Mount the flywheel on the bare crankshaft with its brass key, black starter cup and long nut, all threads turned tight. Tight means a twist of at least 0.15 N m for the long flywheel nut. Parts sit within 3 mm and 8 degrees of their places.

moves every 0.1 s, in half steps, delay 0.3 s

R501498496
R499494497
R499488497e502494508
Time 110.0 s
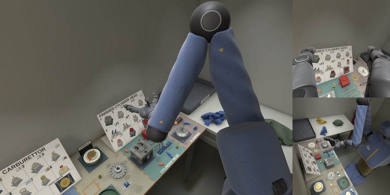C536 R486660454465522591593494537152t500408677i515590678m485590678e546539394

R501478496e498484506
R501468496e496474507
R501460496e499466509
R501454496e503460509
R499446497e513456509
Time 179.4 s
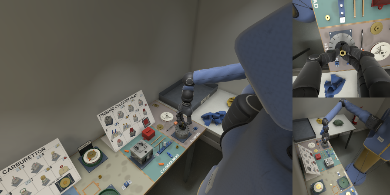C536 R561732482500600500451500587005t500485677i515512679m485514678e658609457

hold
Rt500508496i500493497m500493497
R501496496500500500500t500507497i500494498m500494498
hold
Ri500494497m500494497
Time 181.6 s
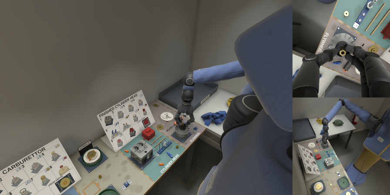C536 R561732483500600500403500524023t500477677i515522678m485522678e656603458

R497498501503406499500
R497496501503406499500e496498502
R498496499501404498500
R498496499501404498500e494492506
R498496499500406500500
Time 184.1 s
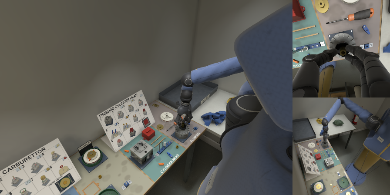C536 R559732483500600500587500549023t500477677i515522678m485522678e652596462

R499498497502520501500t500506500i500494500m500495500
R499496497500534500500t500506500i500500499m500495500
R501496498500548500500t500506500m500495500e499508502
R501498498499568502500t500502499i500496498m500499499
R500496500499586502500t500505497i500492498m500497498
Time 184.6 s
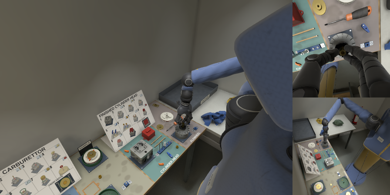C536 R559732483500600501592500540012t500483677i515518679m485517678e652596462

R503498499497594501500t500508496i500489497m500494497e499508502
R502498501500594500500t500511495i500489497m500493497
R502496501500594500500i500491497e504510498
R503496499499594502500m500495498
R504496498499594502500
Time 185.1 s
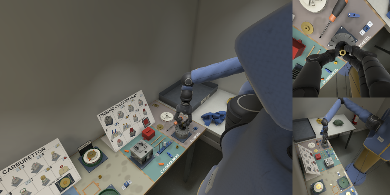C536 R559732484500600500596500473009t500484677i515517678m485514677e652597462

R506496499500594500500e505508496
R504496498500594500500
R505496496499594502500
R505496496499594502500e503510495
R505496496497594501500
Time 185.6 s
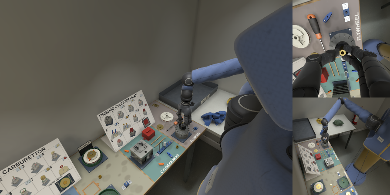C536 R560732484500600500540500408007t500485677i515516678m485514677e653599461

R505496496497596501500
R504496493500594500500e505508496
R504496493500594500500e505510496
R504496493499594502500e506510494
R503494492499594502500e506512494
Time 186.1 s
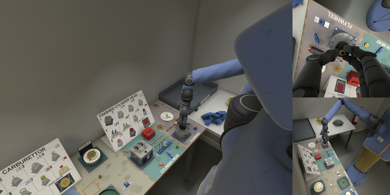C536 R561733484500600500453500412007t500485676i515515678m485514677e655600460

R503494492500594500500e501508498
R500496493500594500500e500508500
R500496493499594502500
R500494493499594502500e501506498
R499494494499594502500
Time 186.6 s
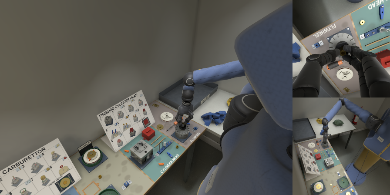C536 R561733484500600501402500481006t500486676i515515678m485514677e656603459

R497496493499594502500e501508498
R497494493499594502500e502514497
R498494496499594502500
R498496496499594502500e497506501
R498494496500594500500e497512501
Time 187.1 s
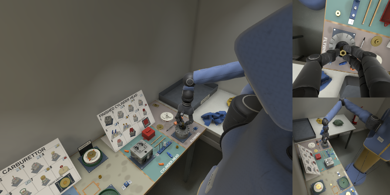C536 R561733482500600500430500571006t500486676i515515678m485514677e657605458

R498494496500576500500
R499496497499538502500
hold
R501494498500502500500t500506497i500496499m500496499
hold
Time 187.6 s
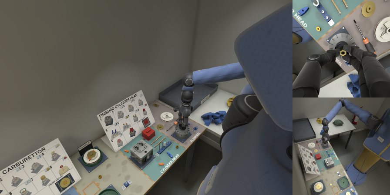C536 R560733482500600501497499600006t500486676i515515678m485514677e657607458

Rt500507497i500495499
R501494498500498500500t500504498i500497499m500498499
R502494497500496500500t500501500i500499500m500500499
R502494497500494500500t500499500i500501500m500502500
R502494497500492500500t500498500i500503500m500503500
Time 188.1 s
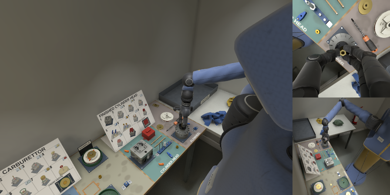C536 R560733482500600500502500600006t500486676i515515678m485514677e657607458

R502494497500482500500t500496500i500504499m500504500
R502496497503464499500t500493500i500506499m500506500e500498500
R502496497503444499500i500506499m500506500
R504496498500424500500i500503500m500503501e501500498
R503496499500410500500
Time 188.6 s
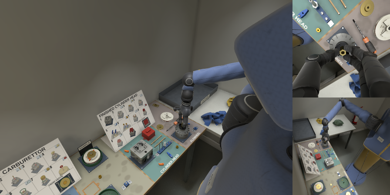C536 R560732482500600500493500600012t500483676i515518678m485517677e657606458

R503498499501406498500i500499500e502494501
R504498501501406498500i500499500
R502496501501404498500e502494501
R502496501501404498500
R500498500500406500500
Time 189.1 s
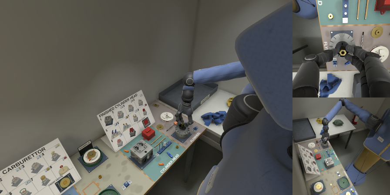C536 R561732482500600500429500570022t500477677i515523678m485522678e657605458

R500498500500406500500e499496502
R500496500503404499500
R500496500503406499500
R498496499500406500500e492494504
R497496501500404500500
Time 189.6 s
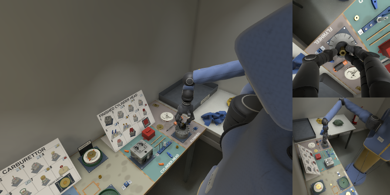C536 R561732483500600500401500488022t500477677i515522678m485522678e656603459

R497498501503404499500e495494504
R498498499503406499500
R498496499501406498500e492496504
R498496496501406498500
R497498498502404501500e496494502
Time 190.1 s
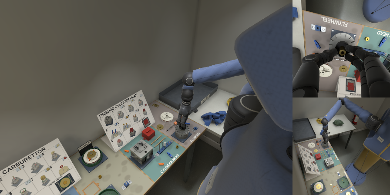C536 R561732484500600500448500414022t500477677i515522678m485522678e655601460

R498498496502404501500
R498496496501406498500
R496496495501406498500
R497498493501404498500
R499498494502404501500e503504499
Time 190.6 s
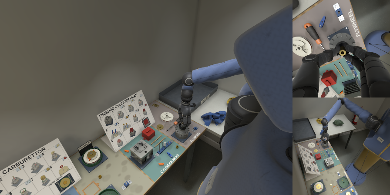C536 R560732484500600500535500406022t500477677i515522678m485522678e654599461

R499498494502406501500
R500496493502406501500e499502502
R501498491501406498500
R502498494501406498500e495496504
R502498494500408500500
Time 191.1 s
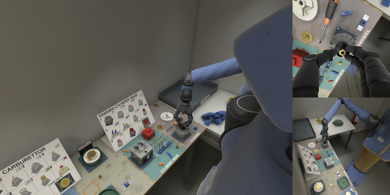C536 R559732484500600500595500469022t500477677i515522678m485522678e652597461

R501496496500438500500
R502496497502474501500
hold
hold
R501498498500504500500t500502500i500498500m500497500
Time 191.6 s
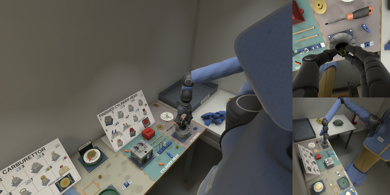C536 R559732483500600500588500547022t500477677i515522678m485522678e651595462

R499498497500506500500t500505500i500496500m500494500
R499498497500512500500
R499496497500520500500t500505500i500496500m500494500e499510502
R500496500500534500500t500505500i500501500m500494500
R500496500500550500500t500505500m500494500
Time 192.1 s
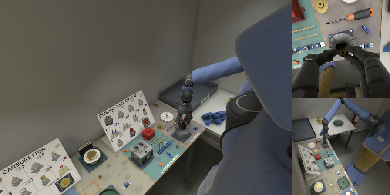C536 R559733483500600500588500547019t500479677i515521678m485520678e652595462

R501498498500570500500t500501500i500499500m500498499
R500498500499586502500t500504498i500496499m500496498e500508500
R502498501499592502500t500507496i500493498m500494496
R502498501500594500500t500510495i500492497m500491496e504510498
R502496501500594500500t500509496i500493498m500492497
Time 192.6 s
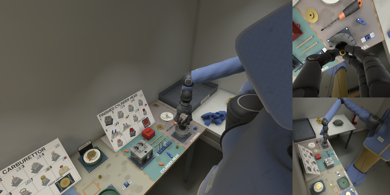C536 R559732483500600500600500508011t500484677i515520678m485514679e652596462

R502496501499594502500
R503496499499594502500e505506496
R506496499499594502500t500509497
R506496499500594500500e504508498
R506496499498596499500
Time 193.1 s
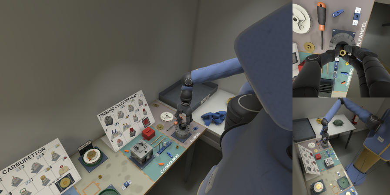C536 R559733484500600500570500428008t500485676i515517677m485513678e653598461

R505496496497594501500e505508496
R505496496499594502500
R505496496500594500500e505510496
R506496494500594500500
R504496493499594502500e506510494
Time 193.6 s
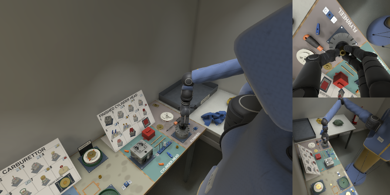C536 R560733484500600500487500401007t500485676i515517677m485513678e654600460

R504496493499594502500e506510494
R503496492499594502500e502510497
R503496492498594499500e503506499
R501494491498594499500e500510500
R500496493499594502500e501504498
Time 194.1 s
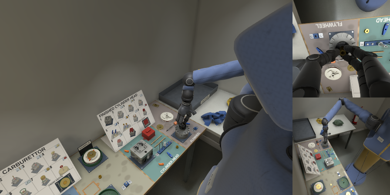C536 R561733484500600500415500448007t500485676i515517678m485513678e656602459

R500496493499594502500e505508496
R498496492499594502500
R497496493500594500500e500510500
R497494493500594500500
R497494493499594502500e501506498
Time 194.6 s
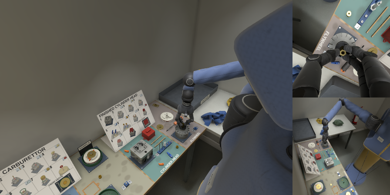C536 R561733483500600500406500534007t500486676i515517678m485514678e657604458

R496496495499594502500e501512498
R498496496499594502500
R498494496499576502500
R498496496500540500500
R499496497
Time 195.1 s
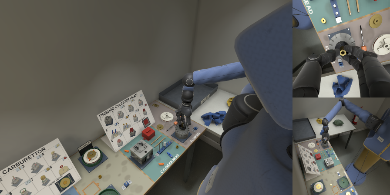C536 R561733482500600500467500595007t500486676i515517678m485514678e657606458

hold
Rt500507497m500493498
Rt500504499i500497499m500496499
R499494497500498500500t500501500i500499500m500499500
R499494497500494500500t500499500i500501500m500501500
R501494498500490500500t500497500i500503500m500503500
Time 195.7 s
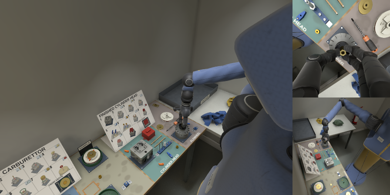C536 R560733482500600500502500600007t500486676i515517678m485513678e656606458

R501494498500482500500t500496499i500504499m500504499e505508496
R502496497500466500500t500494500i500506500m500507500
R502496497500444500500i500504500m500506500
R503498499501422498500t500496500i500501500m500504500e498492503
R502498501503410499500t500498500i500499500
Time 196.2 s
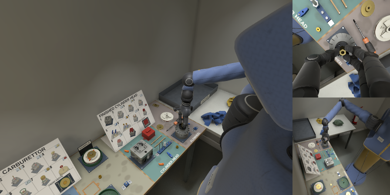C536 R560732482500600500490500600014t500482676i515520678m485517678e657607458

R503498499502406501500e501496498
R503496499500406500500
R503496499501406498500e495492504
R502496501501404498500
R500496500501404498500e498492503
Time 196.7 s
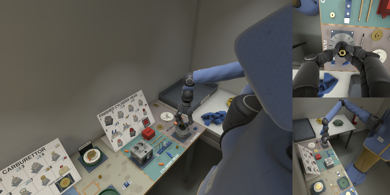C536 R561733483500600500423500564022t500477676i515522678m485522678e657605458

R500498500500406500500
R499498502502406501500e500498500
R500496500503406499500
R500496500501404498500
R498496499501404498500e491492506
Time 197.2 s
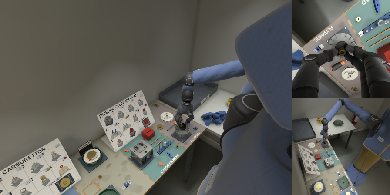C536 R561733484500600500402500480022t500477676i515522678m485522678e656602459

R497498498500406500500
R497498498502406501500e497496501
R498498499503406499500
R499496497503406499500e494496501
R499496494501404498500
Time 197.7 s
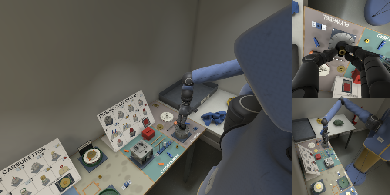C536 R560733484500600500455500410022t500477676i515522678m485522678e654600460

R496496495500406500500e496496502
R496498495500406500500
R499498494503406499500e497496505
R499496494503404499500
R499496494500406500500e498496503
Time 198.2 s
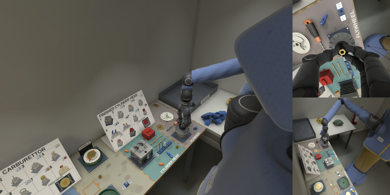C536 R559733484500600500542500409022t500477676i515522678m485522678e653599461

R500498493500406500500
R502498494503406499500e499496502
R502498494503404499500
R502498494500404500500e499498502
R502498494500408500500
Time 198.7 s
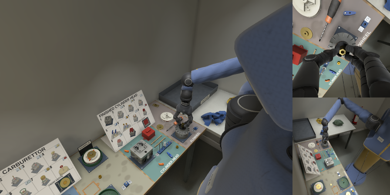C536 R559733483500600500597500477022t500477676i515522678m485522678e652597462

R502498497500438500500
R502498497500476500500
hold
hold
Rt500515498i500489499m500501501
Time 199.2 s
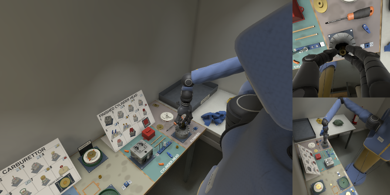C536 R559733483500600500588500548022t500477676i515522678m485521678e652596462

Rm500489499
Rt500515497i500489498
Rt500515496i500487497
R502498497t500519493
Rt500518493i500487496
hold
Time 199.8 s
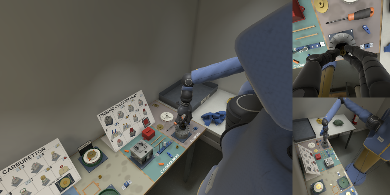C536 R559733483500600500588500548008t500486676i515518679m485515678e652596462

Ri499488496m501495498
Ri499489496m501495498
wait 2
R506498499500516500500
R506498499500536500500
R506498499500564500500e500508500
R504498501500586500500
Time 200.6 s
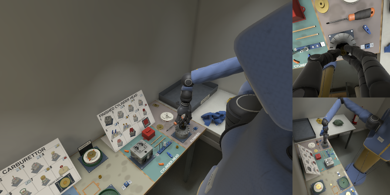C536 R559733483500600500588500548005t500488677i515517679m485515678e652596462

R504498501500596500500e503512499
R506498499498598499500
R506498499497596501500
R507498497499596502500e506504499
R507498497500598500500
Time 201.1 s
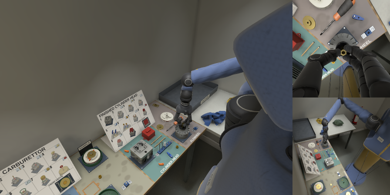C536 R558733483500600501599500488005t500488677i515517679m485515678e652597462

R506498494498598499500e501512498
R506498494497598501500e504510498
R506498494499596502500e505506496
R506498492500596500500e501508498
R506498492498598499500e503508499
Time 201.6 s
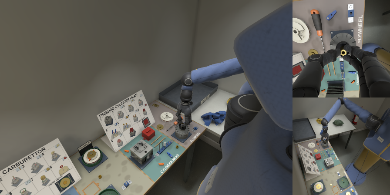C536 R559733485500600500551500414005t500488677i515517679m485515678e653599461

R504498493497596501500e504508498
R503496492499596502500e505508496
R503496492499598502500e505508496
R501496491499598502500e501506498
R501496491499596502500e505508496
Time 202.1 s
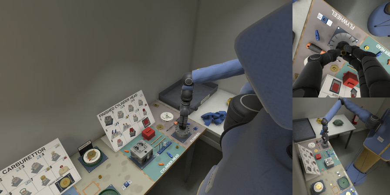C536 R561733485500600500456501410005t500488677i515517679m485515678e655601460

R498496492499598502500e501508498
R498496492499598502500
R497496493499596502500e501508498
R497496493499590502500
R495496497499556502500
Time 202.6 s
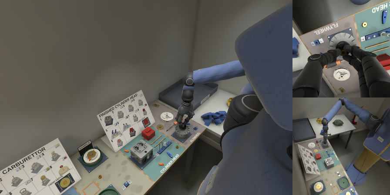C536 R562733484500600501404500471005t500488677i515517679m485515678e656603459

R497496498499522502500
hold
R496496499
hold
R496496499500506500500
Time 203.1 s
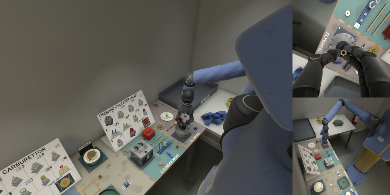C536 R562733483500600500405500532005t500489677i515517679m485515678e656603458

R496496499500516500500e500508500
R496496499502544501500
R496496499502574501500
R496496499500588500500e500512500
R496496499499592502500
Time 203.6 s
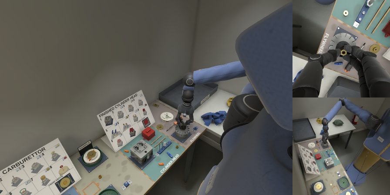C536 R562733483500600500409500541005t500489677i515517679m485515678e656604458

R496496499499592502500
R496496502500588500500e503506499
R498496503500566500500
R501496503502540501500i500492497m500491497
R502496504502520501500i500494497m499489496
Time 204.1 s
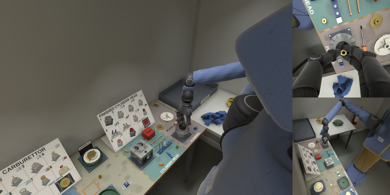C536 R561733482500600499466501594006t500488677i515516679m485517679e657606458

Ri500496498m499488496
R505496503m499488496
hold
hold
R505496503501522498500
R505496503501538498500
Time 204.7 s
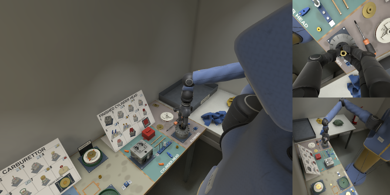C536 R560733482500600500491500600006t500487677i515514678m485519679e657606458

R505496503500526500500e505508496
R506496502502510501500
hold
Ri500495498m500490497
Ri500494498m500491497
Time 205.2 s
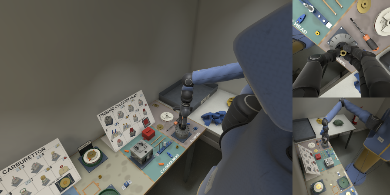C536 R560733482500600500508500600006t500487677i515514678m485518679e656607458

hold
Rt500513494i500495498m500494498
R506496502500498500500t500505498i500498499m500498499
R506496502500496500500t500499500i500501500m500501500
R504498501500494500500t500498500i500503500m500502500
R503498499501488498500t500498499i500504500m500504500
R504498498501472498500t500497499i500505500m500505500
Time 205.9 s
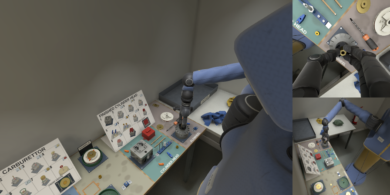C536 R560733482500600500507500600008t500486678i515515678m485517679e657607458

R502496497500454500500t500492499i500507500m500509500
R502496497502430501500t500492499i500504500m500509500e501496498
R506498499503414499500i500501500m500504500
R504496498501408498500t500499500m500498500e499496502
R503496499501406498500t500502500m500495500
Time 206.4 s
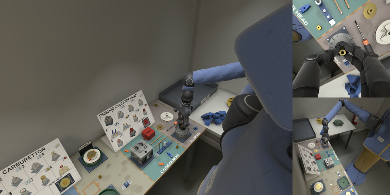C536 R560733483500600500480500598021t500478677i515522678m485523678e657606458

R500496500500430500500
R501498498500470500500
hold
hold
R499496497500504500500
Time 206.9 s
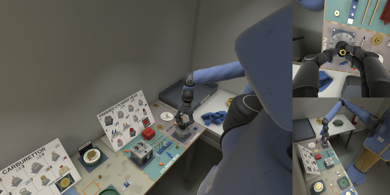C536 R561733483500600500418500558022t500477677i515521678m485522678e656604458

R501496496500528500500e501508498
R501496496500548500500
R499496497500536500500
hold
hold
